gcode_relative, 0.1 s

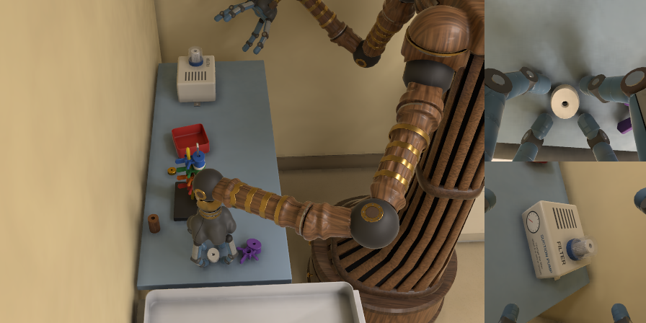R 645 -328 200, 63 59 -50, 73 -66 16, 195, tips 0 -110 179, 109 0 179, 0 109 179, -109 0 179. L 610 523 18, 0 0 -100, -50 -86 0, 53, tips 0 36 179, 37 0 178, 0 -36 179, -36 0 179. Base. Camera 413 1451 1328, 9 -70 -71, -99 -12 0

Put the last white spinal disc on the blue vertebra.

T2 G91 G1 X0.0 Y0.0 Z0.0 A0.0 B0.0 C0.0 S41.1
T2 M100 (thumb) 0.0 -5.2 -0.1
T2 M100 (index) -5.0 0.0 0.0
T2 M100 (middle) 0.0 5.6 -0.2
T2 M100 (ring) 5.5 0.3 0.0
